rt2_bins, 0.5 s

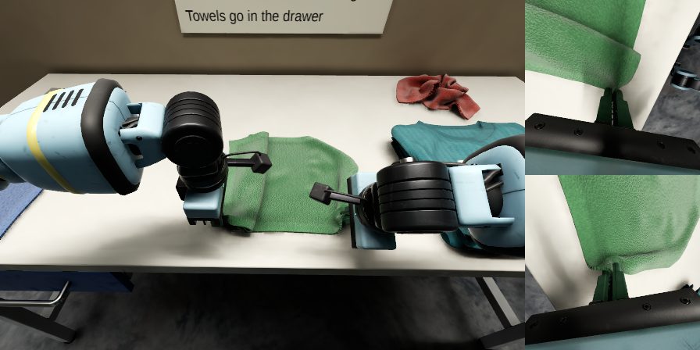R 494 -162 823, 49 1 -87, 87 -2 49, 3. L 486 84 830, 6 0 -100, -100 2 -6, 4. Base. Head 0 46. Camera 223 0 1216, 70 0 -72, 0 -100 0

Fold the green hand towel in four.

0 128 128 128 128 128 128 255 130 146 146 128 111 128 251 128 128 128 128 128
